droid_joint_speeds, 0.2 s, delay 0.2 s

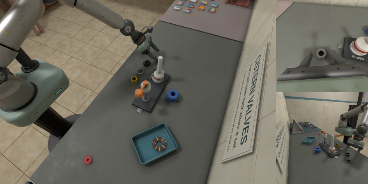R joints -92 65 -48 86 28 11 31, 463 576 49, 66 24 -71, 34 -94 0, 66. Torso joints 526. Camera 712 -33 646, -30 46 -83, 87 49 -4

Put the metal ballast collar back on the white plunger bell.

[0.00, 0.00, 0.00, 0.00, 0.00, 0.00, 0.00, 0.40, 0.000]
